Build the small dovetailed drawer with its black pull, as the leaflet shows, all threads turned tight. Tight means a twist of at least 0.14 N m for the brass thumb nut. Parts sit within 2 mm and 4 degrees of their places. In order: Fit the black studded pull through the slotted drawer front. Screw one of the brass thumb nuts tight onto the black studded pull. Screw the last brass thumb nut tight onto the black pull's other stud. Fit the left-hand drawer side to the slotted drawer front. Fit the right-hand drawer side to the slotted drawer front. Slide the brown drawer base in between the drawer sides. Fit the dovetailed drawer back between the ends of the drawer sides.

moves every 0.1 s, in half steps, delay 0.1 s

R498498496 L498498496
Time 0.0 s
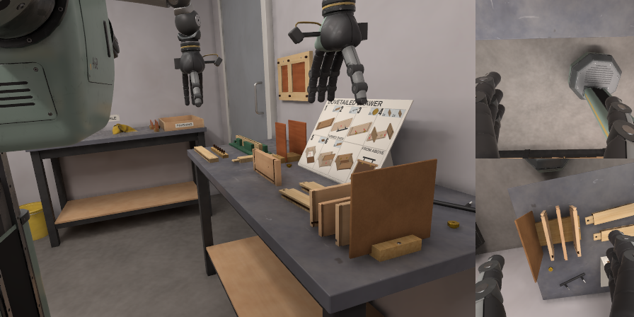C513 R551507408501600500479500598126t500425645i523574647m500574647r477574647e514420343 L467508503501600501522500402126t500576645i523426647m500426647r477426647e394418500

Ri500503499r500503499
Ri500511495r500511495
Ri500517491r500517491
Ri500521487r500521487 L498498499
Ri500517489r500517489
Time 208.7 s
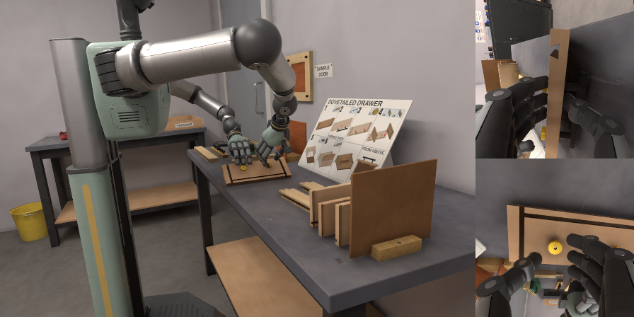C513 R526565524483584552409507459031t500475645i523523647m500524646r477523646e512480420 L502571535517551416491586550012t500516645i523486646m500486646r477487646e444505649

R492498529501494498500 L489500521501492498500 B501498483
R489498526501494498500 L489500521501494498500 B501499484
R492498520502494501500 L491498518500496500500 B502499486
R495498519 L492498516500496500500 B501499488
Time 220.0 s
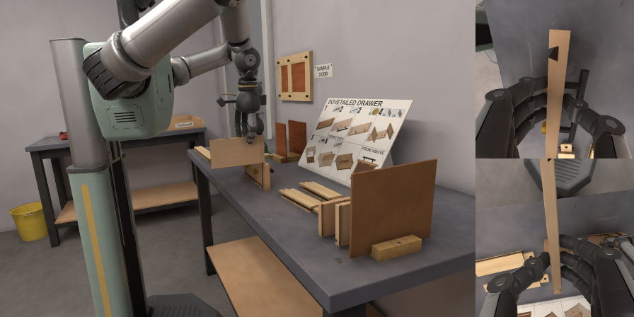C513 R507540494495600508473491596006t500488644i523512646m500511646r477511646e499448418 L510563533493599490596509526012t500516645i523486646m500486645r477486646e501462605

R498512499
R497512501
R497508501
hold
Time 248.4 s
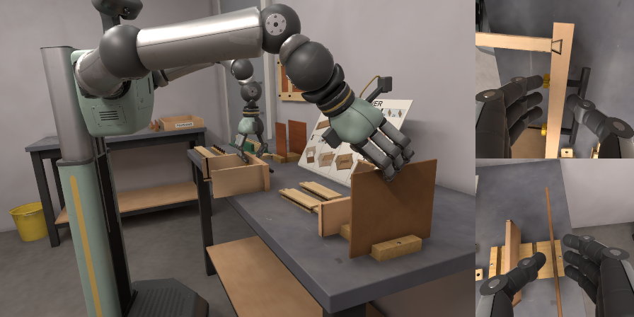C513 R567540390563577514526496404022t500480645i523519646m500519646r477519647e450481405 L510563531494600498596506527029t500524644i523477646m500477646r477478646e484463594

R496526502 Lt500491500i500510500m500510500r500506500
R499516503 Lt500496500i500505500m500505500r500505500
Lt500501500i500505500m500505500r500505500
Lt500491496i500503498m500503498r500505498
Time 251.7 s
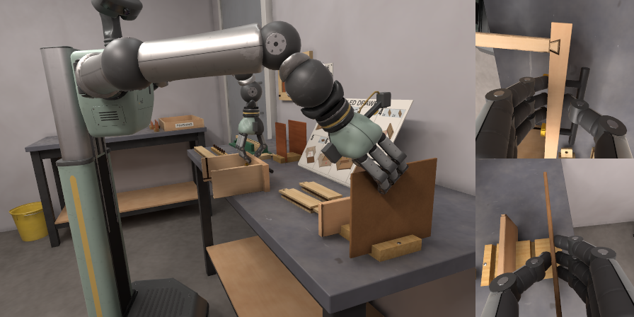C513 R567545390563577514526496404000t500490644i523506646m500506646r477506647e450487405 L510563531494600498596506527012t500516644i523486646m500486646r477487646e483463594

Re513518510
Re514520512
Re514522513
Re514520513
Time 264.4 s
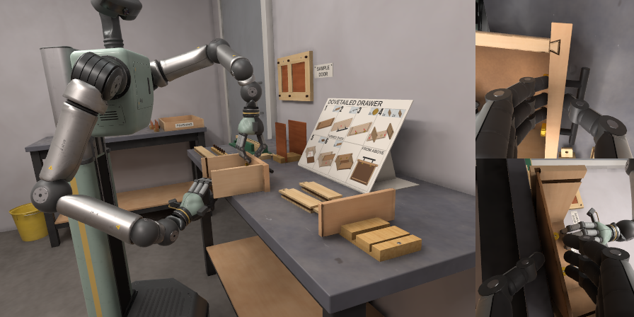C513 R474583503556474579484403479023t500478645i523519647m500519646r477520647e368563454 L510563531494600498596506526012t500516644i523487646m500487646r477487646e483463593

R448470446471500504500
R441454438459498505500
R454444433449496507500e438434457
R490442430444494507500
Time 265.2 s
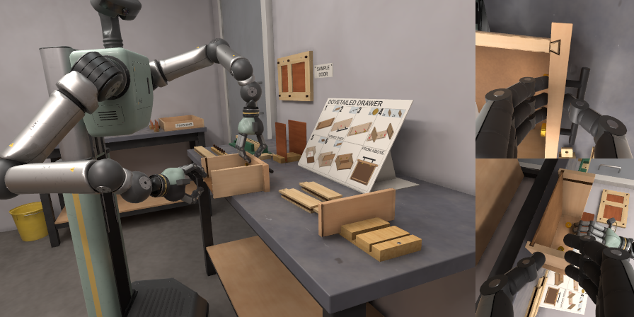C513 R469568477550529581490408539023t500479645i523520647m500520646r477520647e359544430 L510563531495600498596506527012t500517644i523487646m500487646r477487646e483463593

R601466461455488506500
R601466467455486506500
R586472476461486506500
R555480487474490505500
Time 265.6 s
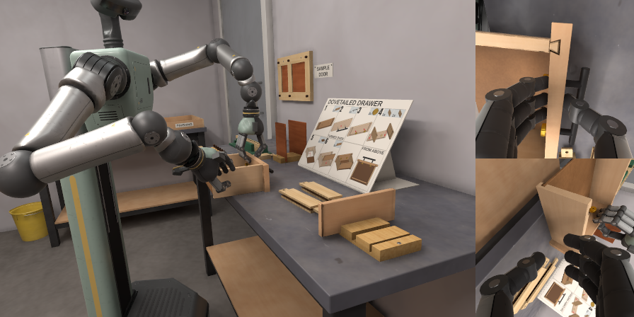C513 R491562468541558571490426566023t500479645i523520647m500520646r477520647e390533406 L510563531494600498596506527012t500516644i523487646m500487646r477487646e483463594

R532488497483494505500
R526490500486494504500e552436473
R528492499488494503500e551432476
R528492499488494503500e552442484
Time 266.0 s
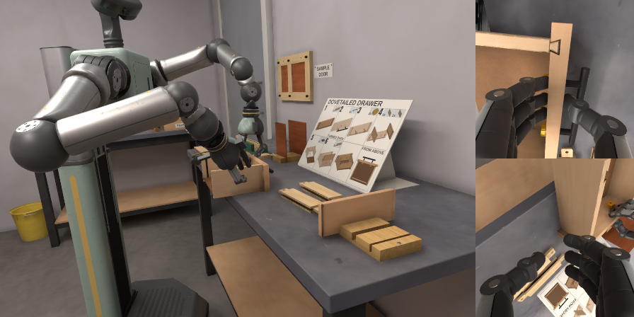C513 R501559465534570563488437577023t500479645i523520647m500520646r477520647e406518397 L510563531495600498596506526012t500517644i523487646m500487646r477487646e483463594

R526492500486494504500e554462494
R528490499486494504500e557474502
R532490497486494504500e567502515
R535490500485492504500e577528528
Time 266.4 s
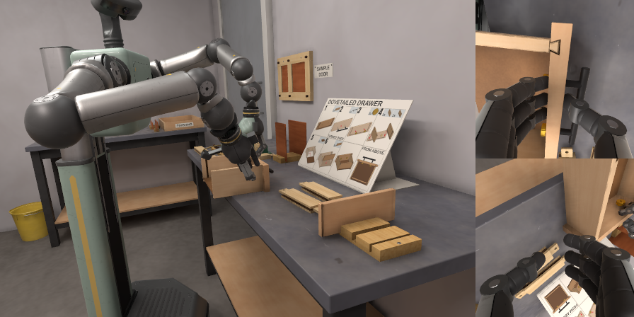C513 R507558465529577557486444582023t500479645i523520647m500520646r477520647e418509396 L510563531494600498596506526012t500516644i523487646m500487646r477487646e483463594

R535490507483490507500e587528535
R538490508483488507500e584498529
R538488508483490505500e577466521
R537486506483490505500e571444517
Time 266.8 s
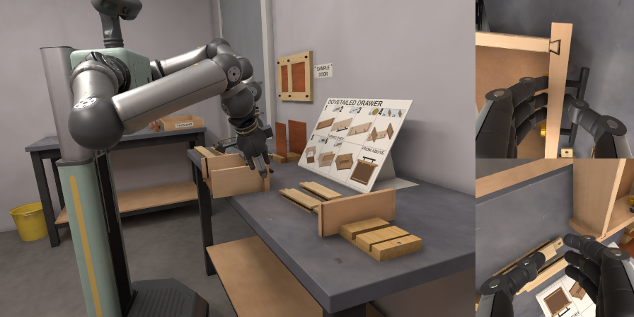C513 R515556464522584550483453587023t500479645i523520647m500520646r477520647e434511401 L510563531494600498596506526012t500516644i523487646m500487646r477487646e483463594

R538488503483490505500e565440520
R540488502483490505500e568434525
R539488505481490506500e566434532
R538488503481490506500e564436538
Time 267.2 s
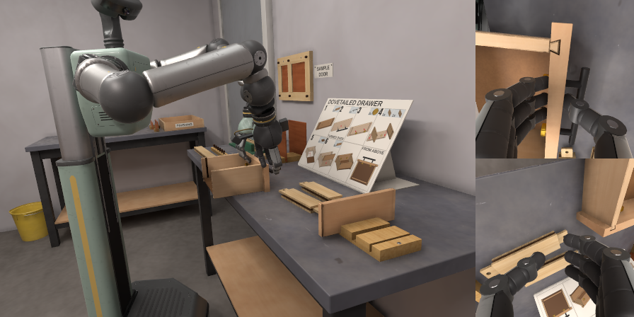C513 R524555465514590540478463590023t500479645i523520647m500520646r477520647e449499405 L510563531494600498596506527012t500516644i523487646m500487646r477487646e483463594

R538490503481490506500e565440544
R547490504477488508500e573430562
R566488506472484510500e593410599
R574484505467482510500e596408626
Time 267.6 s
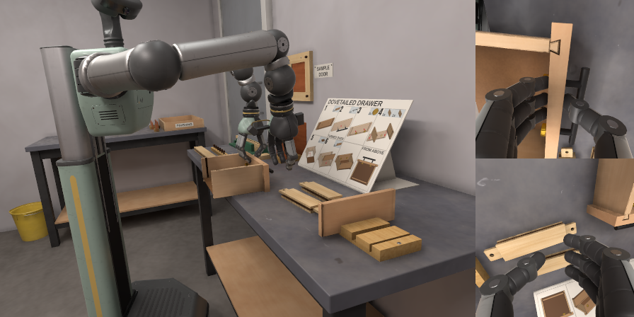C513 R533553465506596528472475593023t500479645i523520647m500520646r477520647e463484415 L510563531494600498596506527012t500516644i523487646m500487646r477487646e483462594

R560482503471486508500e573430619
R539486500480490504500e548458592
R515494500490496502500e527486554
hold
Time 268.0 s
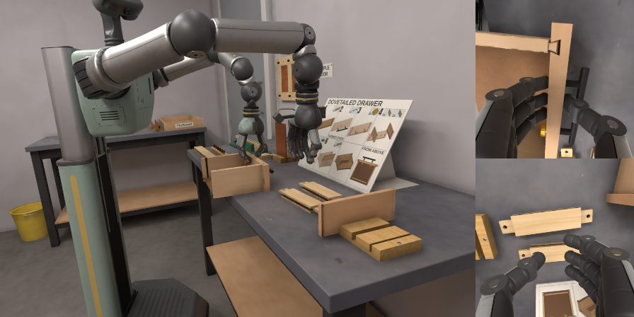C513 R546550465498600509463491592023t500479645i523520647m500520646r477520647e478469438 L511563531494600497596506526012t500516644i523487646m500487646r477487646e483463594

hold
hold
hold
hold
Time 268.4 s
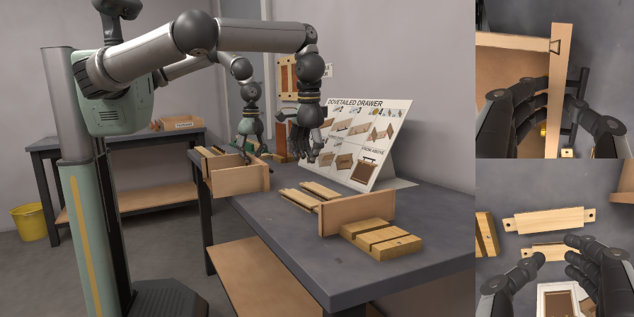C513 R547550464497600507463492592023t500479645i523520647m500520646r477520647e479469440 L510563531494600498596506526012t500516644i523487646m500487646r477487646e483463594

hold
R497498503
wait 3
R496498502 L498502505
L497502508 B501499500
L494502511 B502497499
L493502514 B502496499
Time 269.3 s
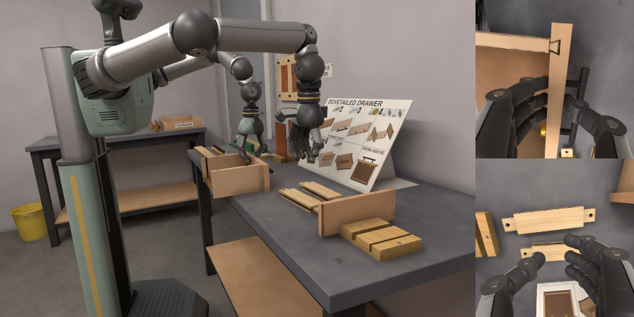C513 R547550465498600507463492592023t500479645i523520647m500520646r477520647e479469439 L510563531495600497596506526012t500517644i523487646m500487646r477487646e483463594

L492502517 B503495499
L489502520 B504494499
L488502523500498500500 B505493498
L489502524 B505492498
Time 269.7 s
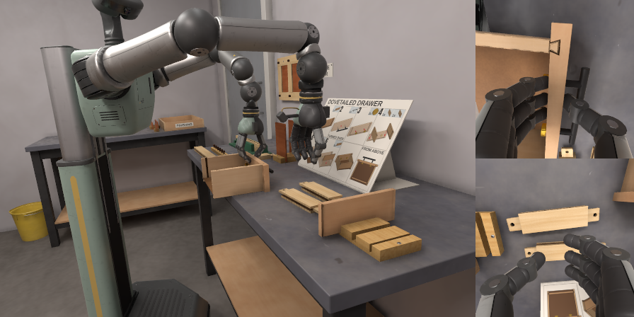C513 R548550462498600507463492593023t500479645i523520647m500520646r477520647e480469437 L510563531495600497596506526012t500517644i523487646m500487646r477487646e485462594

L488502527 B505491498
L485502531 B506490498
L483502531 B507489497
L482502534502498499500 B508488497
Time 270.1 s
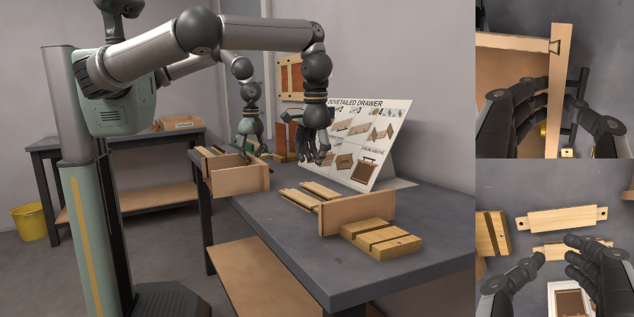C513 R550550457498600507464492593023t500479645i523520647m500520646r477520647e482469433 L510563531495600497596506526012t500517644i523487646m500487646r477487646e488462595

L483500536 B508488497
L483500536501498502500 B508487497
L481502537 B508487497
L480502538500498500500 B508486497
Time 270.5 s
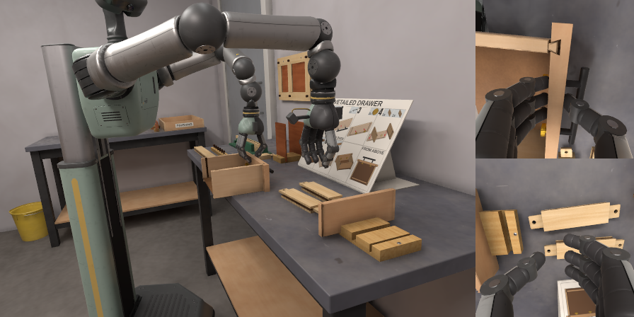C513 R553550450498600507465492593023t500479645i523520647m500520646r477520647e484469426 L510563531494600498596506527012t500517644i523487646m500487646r477487646e491461596

L481500540 B508486496
L481500540 B509486496
L479500541 B509486496
L481500540500498500500 B509486497
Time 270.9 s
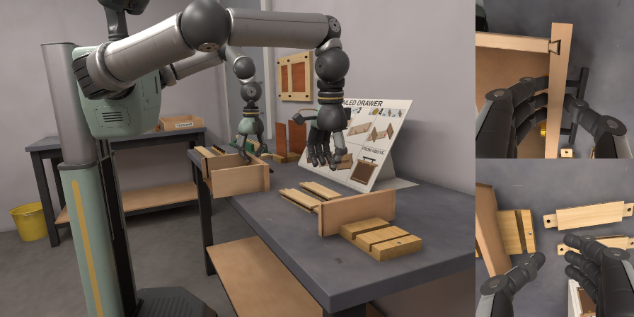C513 R555550442498600508466492594023t500479645i523520647m500520646r477520647e487469419 L510563531494600498596506526012t500517644i523487646m500487646r477487646e494461597

L481500540e489494529 B509486497
L480500538502498499500 B509486497
L480500538 B508486496
L481500535500498500500 B508487497
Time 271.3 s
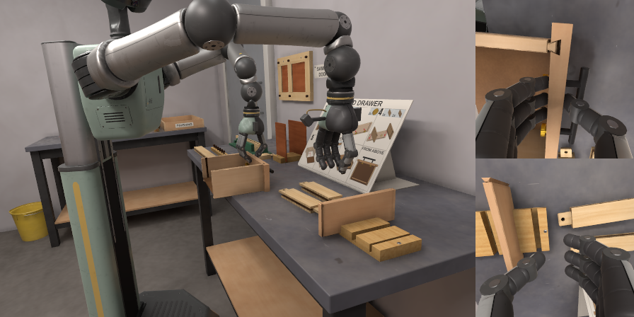C513 R559550435498600508466492594023t500479645i523520647m500520646r477520647e490469412 L510563531494600498596506527012t500517644i523487646m500487646r477487646e496460597

L483500535 B508488497
L484500532 B507488497
L484500532 B507489497
L485500528 B507490497
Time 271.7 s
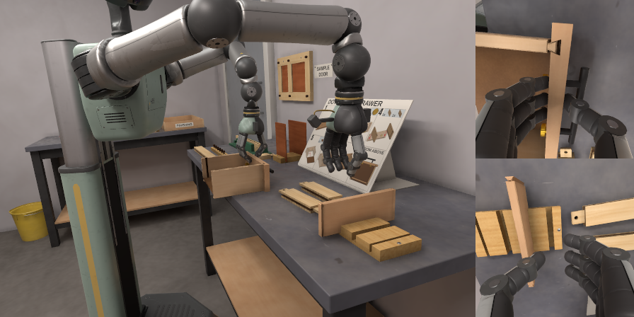C513 R561550428498600508467492594023t500479645i523520647m500520646r477520647e492469406 L510563531494600497596506526012t500517644i523487646m500487646r477487646e498460597

L486500527500498500500 B506491498
L489500523 B505491498
L490500521 B504492498
L491500518 B504494498
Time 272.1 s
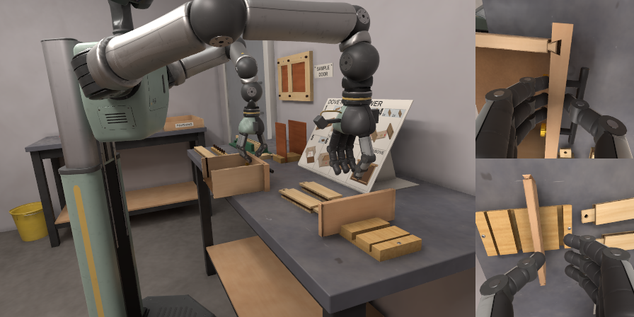C513 R563550422498600508468492594023t500479645i523520647m500520646r477520647e494469401 L510563531494600497596506527012t500517644i523487646m500487646r477487646e499460598

L491500513 B503495499
L495500512 B503496499
L496500509 B502497499
L496500506
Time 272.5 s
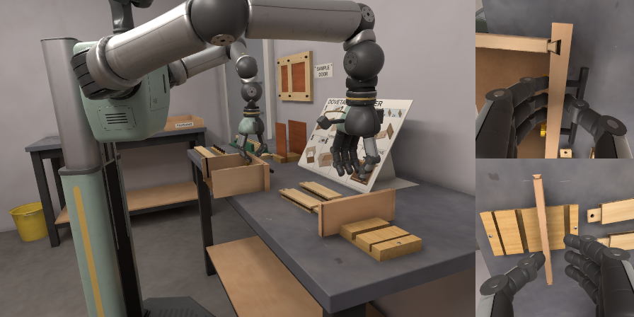C513 R564550419498600508468492595023t500479645i523520647m500520646r477520647e495469398 L510563531494600497596506526012t500517644i523487646m500487646r477487646e499460598

hold
hold
R497512499
R497528495e502502504
